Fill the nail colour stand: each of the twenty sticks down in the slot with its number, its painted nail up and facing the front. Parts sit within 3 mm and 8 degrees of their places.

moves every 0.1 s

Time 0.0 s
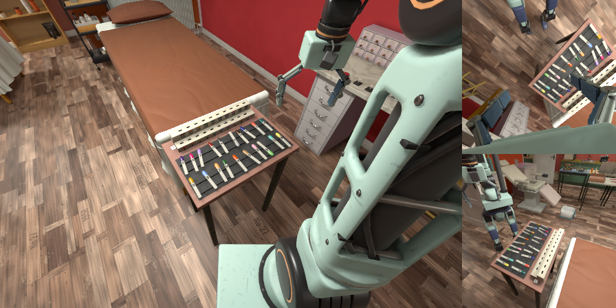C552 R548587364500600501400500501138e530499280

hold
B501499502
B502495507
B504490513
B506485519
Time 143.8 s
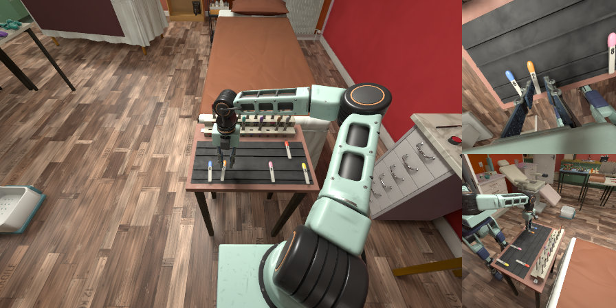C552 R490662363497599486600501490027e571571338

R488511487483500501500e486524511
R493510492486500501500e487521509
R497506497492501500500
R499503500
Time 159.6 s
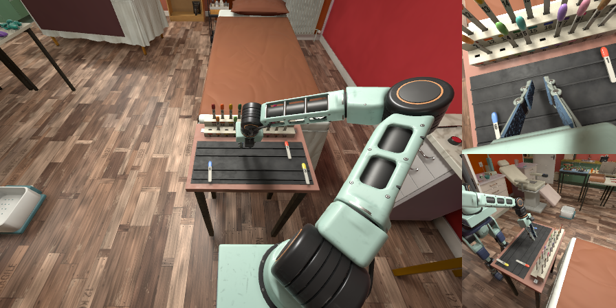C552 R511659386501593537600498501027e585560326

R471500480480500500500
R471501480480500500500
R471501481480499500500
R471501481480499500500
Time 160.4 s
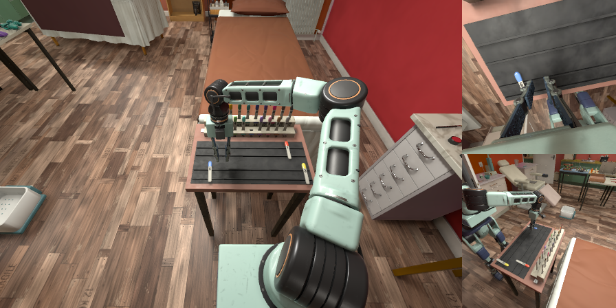C552 R485659370502597478600499504027e561571343

R472505481481500500500
R474507482481500500500
R477511485481500499500
R484512490483500499500
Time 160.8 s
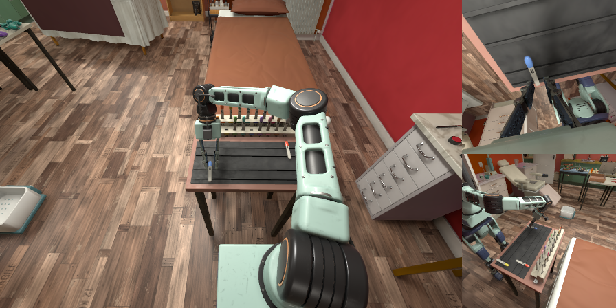C552 R474663362502587451600500505027e546581349

R491510495487500500500
R497506498492500500500
R499503500
hold
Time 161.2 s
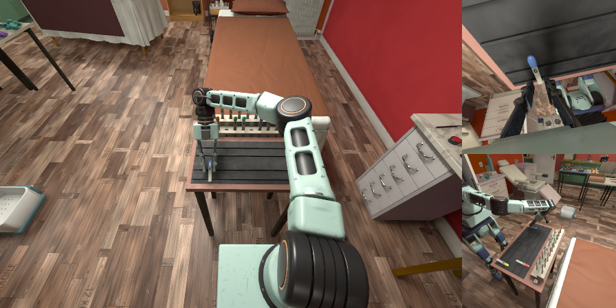C552 R472665362502581442600500505027e539588350

hold
R500506500
R500512500
R500513499500500501500
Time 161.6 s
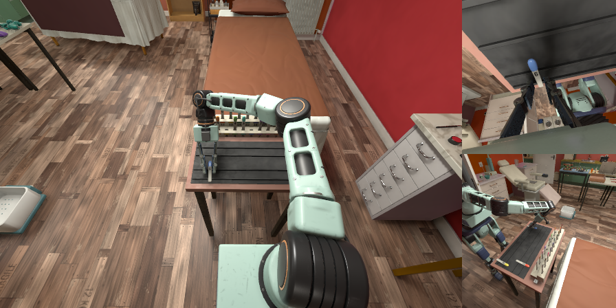C552 R472668362502582442600500505027e538589350

R500510500500500501482
R501506500
R500503500
hold
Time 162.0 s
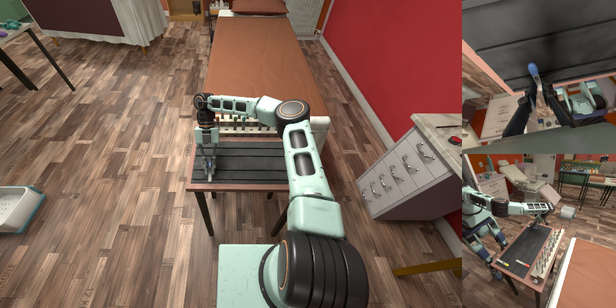C552 R472670362502582442600501505013e538591350

hold
hold
R500495500503500500495
R501488501507500500500
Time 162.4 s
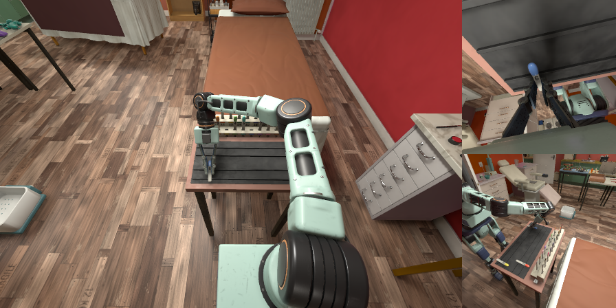C552 R472669361502583445600501505013e539589350

R506479505512500500500e522474496
R512475511517500500500e528469494
R518477519518501501500
R524484525518501501500
